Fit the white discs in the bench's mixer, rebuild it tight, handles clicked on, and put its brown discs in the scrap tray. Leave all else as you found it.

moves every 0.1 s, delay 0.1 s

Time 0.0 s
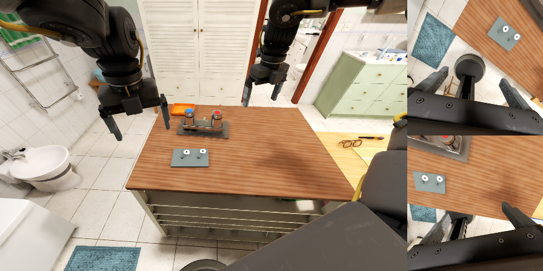C544 R550575370500600500593500536110e593497325 L461569324500600500593500536110e434476263 E479544

hold
B500500503
B501500510
B502500521
R498500500 L498500500 B504500532
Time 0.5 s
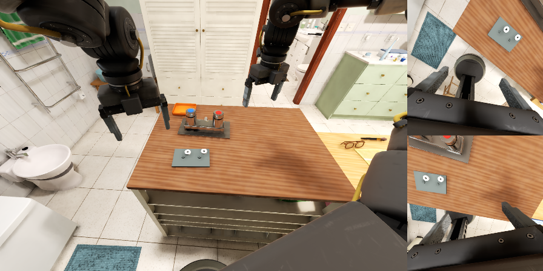C544 R549575370500600500593500536110e592497325 L460569324500600500593500536110e433476263 E479544

B505500542
R497500501 B506500551
B506500559
R498499500 L499500499 B507500566
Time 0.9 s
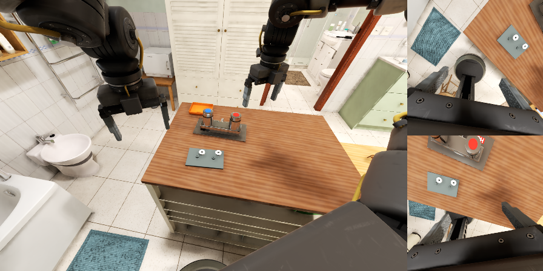C544 R549575370500600500593500536110e593497325 L460569323500600500593500536110e434476263 E479544

B508501573
B509501580
R498500500 L498500500 B509501582
L498500500 B509501583
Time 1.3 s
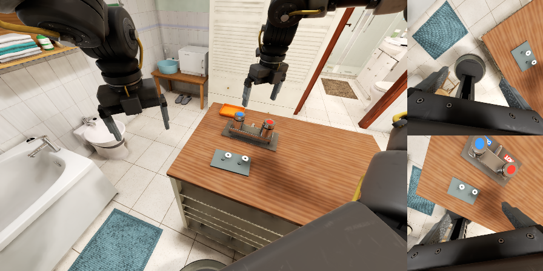C544 R549575370500600500593500536110e592497325 L460569323500600500593500536110e434476263 E479544

B510501585
B510501586
B510501585
B509501581
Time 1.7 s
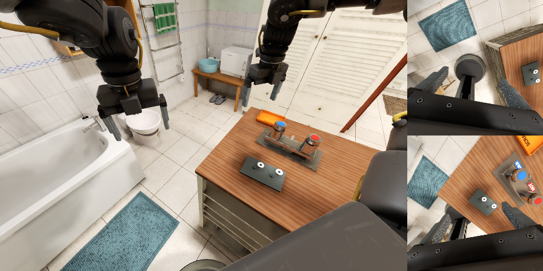C544 R549575370500600500593500536110e592497325 L460569323500600500593500536110e434476263 E479544

B508501576
B507501570
B507501564
B506501556
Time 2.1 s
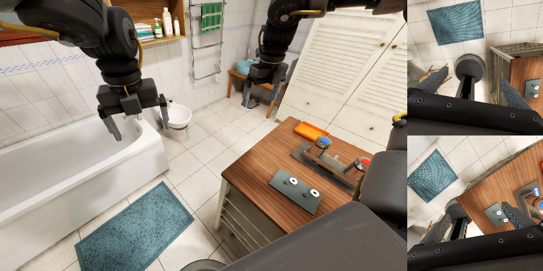C544 R549575370500600500593500536110e592497325 L460569323500600500593500536110e434476263 E479544

B505500547
R501500500 L501500500 B504500538
R502500499 B504500528
B502500518
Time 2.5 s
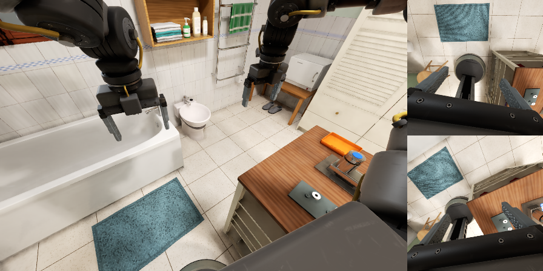C544 R549575370500600500593500536110e593497325 L460569323500600500593500536110e434476263 E479544

R503500499 L502499500
hold
hold
hold
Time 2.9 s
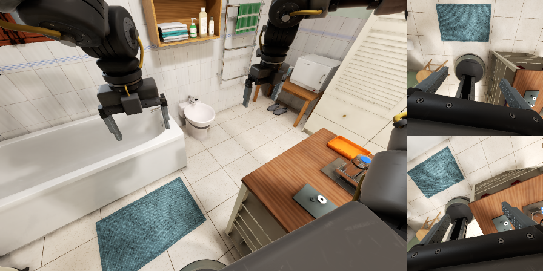C544 R550575370500600500593500536110e593497325 L460569324500600500593500536110e434476263 E479544

hold
hold
hold
hold
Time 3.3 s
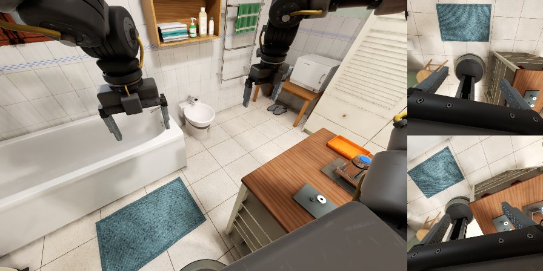C544 R550575370500600500593500536110e593497325 L460569324500600500593500536110e434476263 E479544

hold
R500503500 L500503500
R500510500e500509500 L500510500e500509500
R500518500e500518500 L499519500e500518500
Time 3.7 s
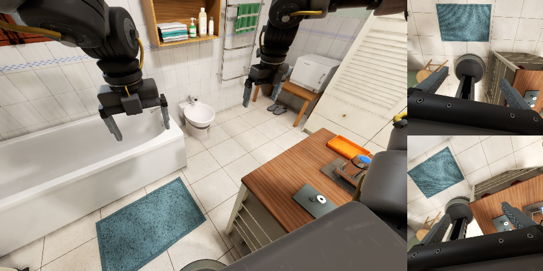C544 R550575370500600500593500536110e593498325 L460570324500600500593500536110e434476264 E479544

R500525500e500525500 L500525500e500525500
R499527500e501526501 L500527500e499525501
R500527500e501525501 L500526500e499524501
R500521500e500522500 L500521500e500522499
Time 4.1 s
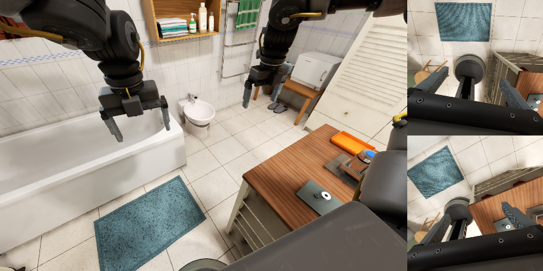C544 R550576370500600500593500536110e593498326 L460571324500600500593500536110e434476264 E479544

R500512500e499516498 L500512500e501517497
L500504499
hold
R500499499
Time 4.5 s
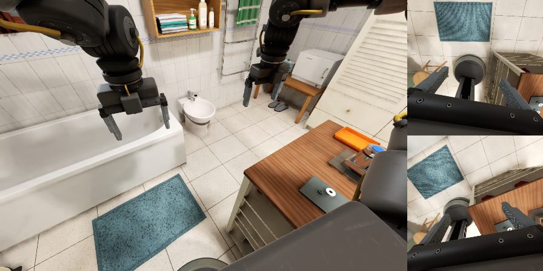C544 R550574370500600500593500536110e593497325 L461569324500600500593500536110e434475263 E479544

hold
hold
E497500
E479501
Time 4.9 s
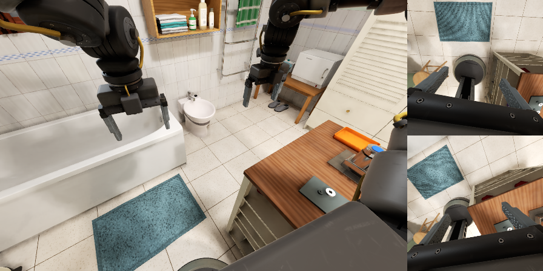C544 R549575370500600500593500536110e593497325 L460569323500600500593500536110e434476263 E479544

E448503
E414504
E389505
E382506
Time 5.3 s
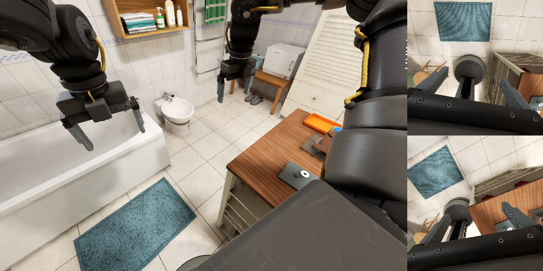C545 R510574378500600500580500560110e563497347 L436569309500600500580500560110e427475244 E463545

E395505
E427504
hold
hold
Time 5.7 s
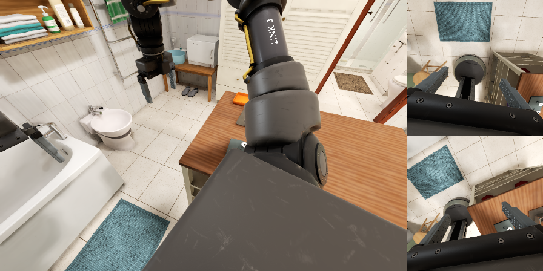C546 R456574372500600500553500585110e517497362 L412568282500600500553500585110e427475218 E442546

hold
hold
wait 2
R511499502500501500466e511496499
R525498504500503500500e524493498
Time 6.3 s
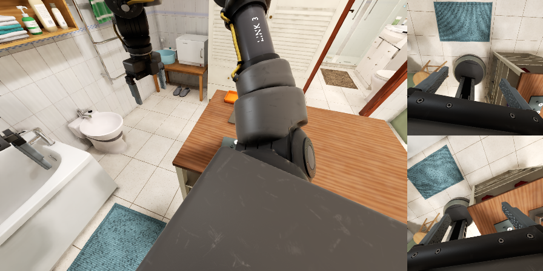C546 R453574371500600500551500586110e516496363 L411568280500600500551500586110e427475216 E441546

R541499507500505500500e540491497
R553502509500506500500e549496499
R559504510500507500500e554497497
R560505511500507500500e553497493
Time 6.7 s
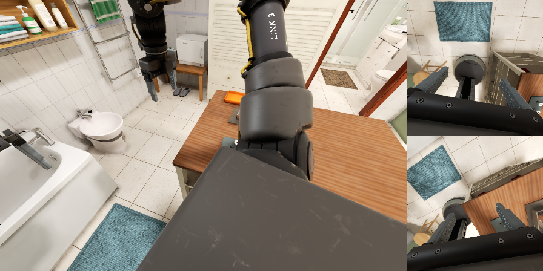C546 R470574374500600500557500582076e534494362 L411568280500600500551500586110e427475216 E441546

R558505510500507500500e551497489
R558505510500506499500e549500488
R557505510500506499500e546500486
R559506511500507499500e545502485
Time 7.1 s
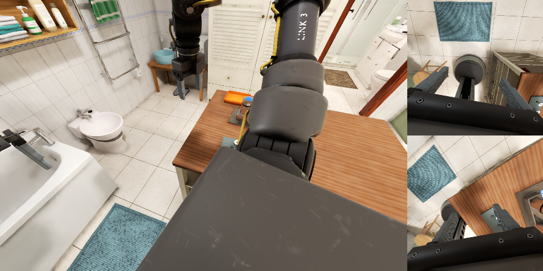C546 R493576378499600500564500577076e554494358 L411568280500600500551500586110e427475216 E441546

R558506511500507499500e542501482
R559506511500507499500e541504481
R559506511500507499500e536501478
R559506511501507499500e532499476
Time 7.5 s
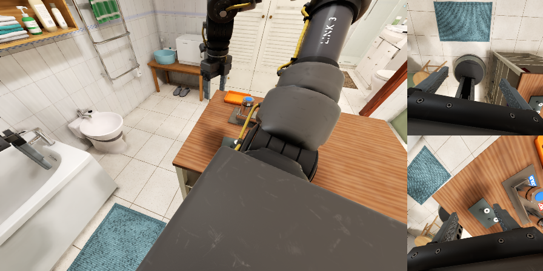C546 R516579383499600499571501570076e571496350 L411568280500600500551500586110e427475216 E441546

R559506511501507499500e530499477
R559505511501507499500
R560506512500507499500
R560507512500507499500
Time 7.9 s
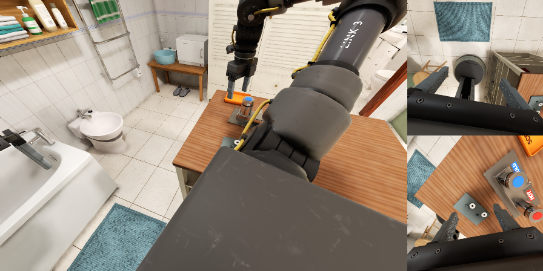C546 R539582387499600500577501563076e583497342 L411569280500600500551500586110e427475216 E441546

R558507511500507499500
R559506511501507499500
R559506511501507499500
R560507511501507499500
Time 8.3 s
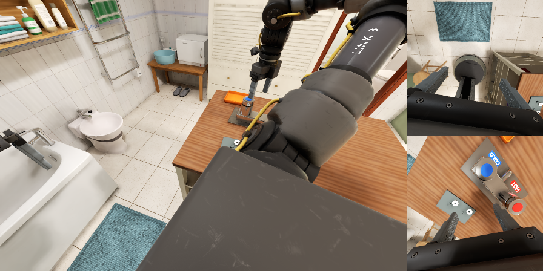C546 R561585391499600499583501556076e590500337 L411569280500600500551500586110e427475216 E441546

R559508512500507499500
R558509512500507499500
R548509510501506499500
R535508506501504499500
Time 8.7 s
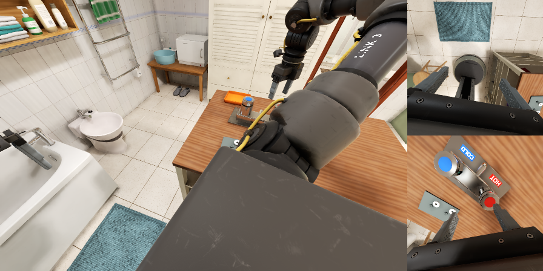C546 R584589395499600499588501548076e594503336 L411569280500600500551500586110e427475216 E441546

R520504503
R508500501500501499500
hold
hold
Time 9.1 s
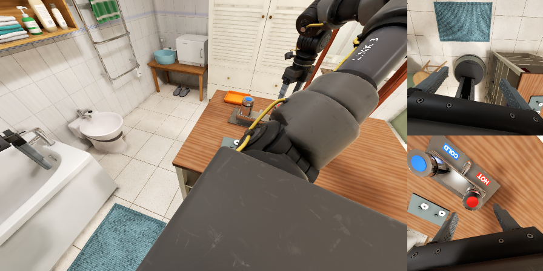C546 R591591397500600499589500546076e594504336 L411569280500600500551500586110e427475216 E441546

hold
R498508501501504500500
R496517501501507500500
R494528502500508500500
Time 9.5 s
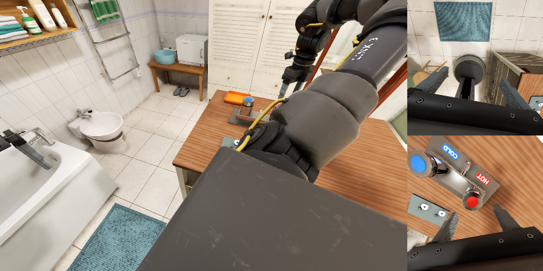C546 R590593397500600500590500543076e595506337 L411569280500600500551500586110e427475216 E441546

R495533502500506500500
R497534501500504500500
R499527500
R500515499
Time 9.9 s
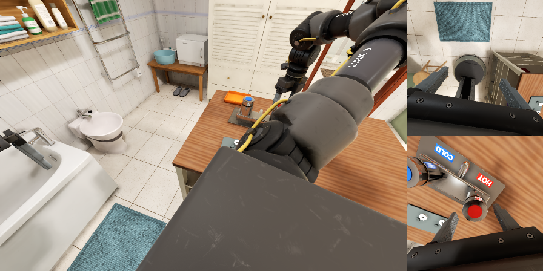C546 R589605397500600500593500536076e598514339 L411569280500600500551500586110e427475216 E441546

hold
hold
hold
hold
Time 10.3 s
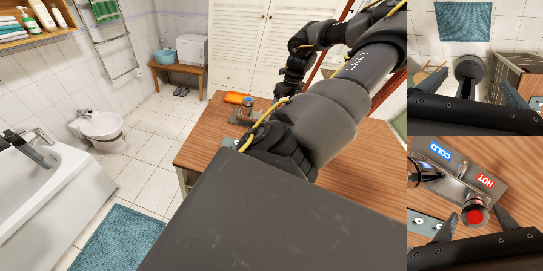C546 R589608397500600500593500536076e598515340 L411569280500600500551500586110e427475216 E441546

R500500500500500500460
R500500500500500500460
R500500500500500500460
R500499500500500500460
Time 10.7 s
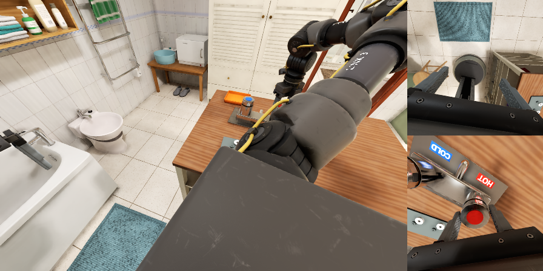C546 R589608397500600500593500536055e598515340 L411569280500600500551500586110e427475216 E441546

R500499499500500500490
R500499499500500500490
R500497499500500500490
R499492500
R500485500
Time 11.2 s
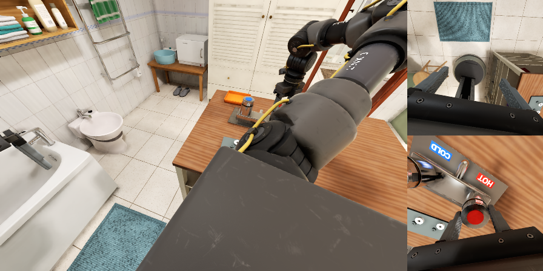C546 R589608397500600500593500536055e598514340 L411569280500600500551500586110e427475216 E441546

R501476499
R510474494
R525478489
R540490486
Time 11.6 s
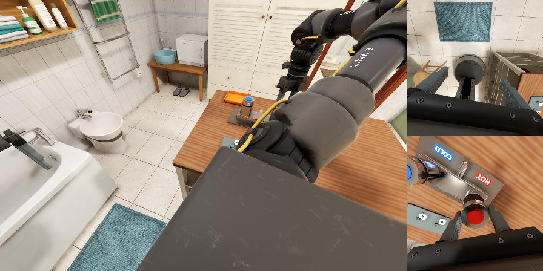C546 R593599396500600500593500536055e598509336 L411569280500600500551500586110e428475217 E441546

R548506483
R547522483
R542534484
R533543488
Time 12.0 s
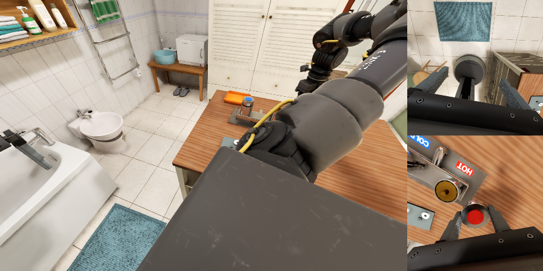C546 R611605389499600500593501536055e603513331 L411569280500600500551500586110e427475216 E441546

R525549491
R517552494
R511554495
R506546497
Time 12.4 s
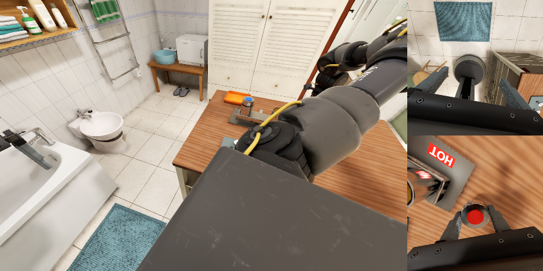C546 R619626386500600500593500536055e608525332 L411569280500600500551500586110e427475216 E441546

R502533499
R500518499
R499508499
R500501499
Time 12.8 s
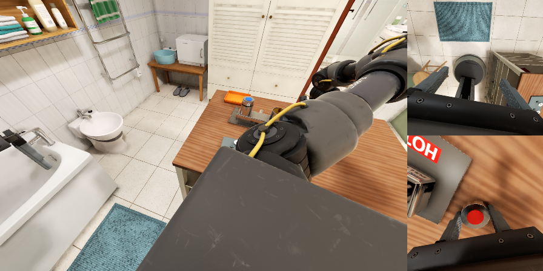C546 R619636386500600500593500536055e609531334 L411569280500600500551500586110e427475216 E441546

hold
hold
R500500500500500500523
hold
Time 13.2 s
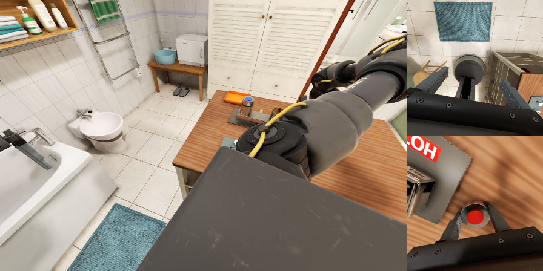C546 R619636386500600500593500536055e609531334 L411569280500600500551500586110e427475216 E441546

hold
hold
hold
hold
R500497500
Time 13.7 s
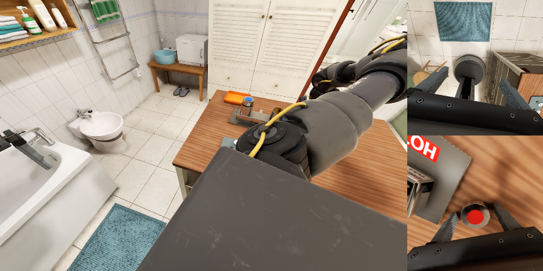C546 R619636386500600500593500536078e609531334 L411569280500600500551500586110e427475216 E441546

R499484500500501500500
R498469500500503500500
R494455502500504500500
R487448504500505500500
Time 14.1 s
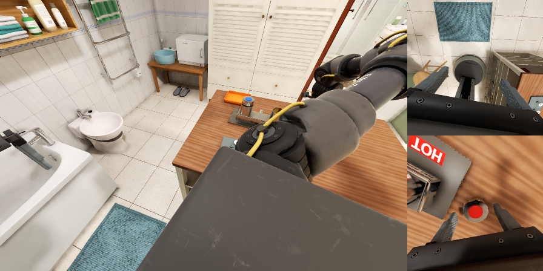C546 R618625386500600500595500533078e608525332 L411569280500600500551500586110e427475216 E441546

R479447507500505500500
R471451510500505500500
R462461514500505500500
R454472517499505500500
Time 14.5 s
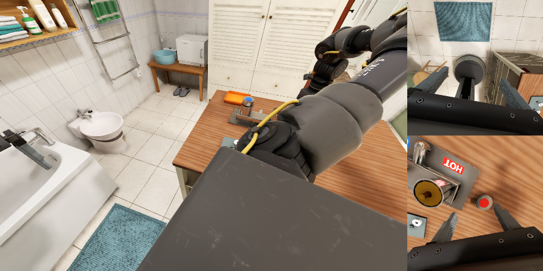C546 R608606390501600501597499526078e603514331 L411569280500600500551500586110e427475216 E441546

R449488518499505501500
R451502518500504501500
R465518513500503501500
R482528506500502500500
